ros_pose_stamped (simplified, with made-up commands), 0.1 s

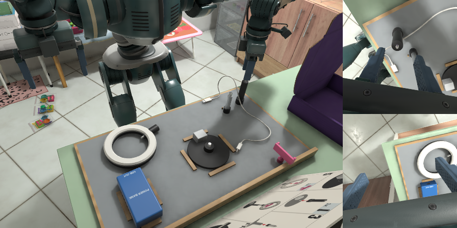R 318 -360 242, 0 0 -100, 0 100 0, 110. L 409 182 150, 1 0 -100, 79 -61 1, 48. Base. Camera 878 -368 598, -62 36 -69, 48 88 3
right_pose: {position: {x: 0.3178, y: -0.3600, z: 0.2423}, orientation: {x: -0.001, y: 1.000, z: 0.000, w: 0.000}}
right_gripper: {position: 0.1100}
left_pose: {position: {x: 0.4092, y: 0.1822, z: 0.1495}, orientation: {x: 0.896, y: 0.443, z: 0.005, w: 0.003}}
left_gripper: {position: 0.0482}
base: {forward: 0.0000, left: 0.0000, turn_left: 0.000}

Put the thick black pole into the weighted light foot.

right_pose: {position: {x: 0.3178, y: -0.3602, z: 0.2422}, orientation: {x: -0.001, y: 1.000, z: 0.000, w: 0.000}}
left_pose: {position: {x: 0.4120, y: 0.1913, z: 0.1465}, orientation: {x: 0.888, y: 0.460, z: 0.004, w: 0.003}}
base: {forward: -0.0001, left: 0.0000, turn_left: 0.000}
